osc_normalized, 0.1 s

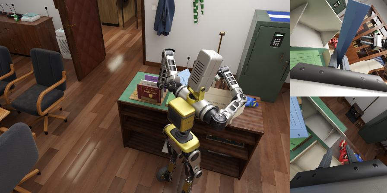R 531 212 1131, 39 51 -77, 88 4 47, 42. L 284 405 1034, 94 -27 -20, -6 -72 69, 10. Base. Camera -799 -767 2170, 39 67 -63, 85 -52 -2

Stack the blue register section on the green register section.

[0.000, 0.000, 0.000, 0.000, 0.000, 0.000, 0.24, 0.008, -0.047, -0.050, -0.117, -0.046, 0.077, 0.99, 0.000, 0.000, 0.000]
